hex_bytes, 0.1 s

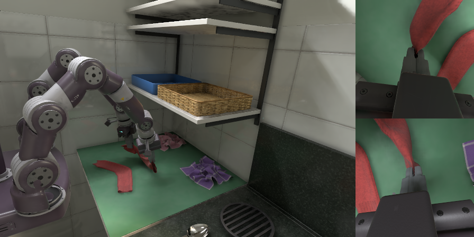R -87 490 844, 12 94 33, 94 -22 28, 2. L -210 492 974, 15 98 15, -26 18 -95, 4. Base. Camera 1415, 2 33 95, 100 -6 0

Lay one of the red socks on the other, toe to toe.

7D474379381C7C4816FFF7918837A87DA7F2801EE5800800800
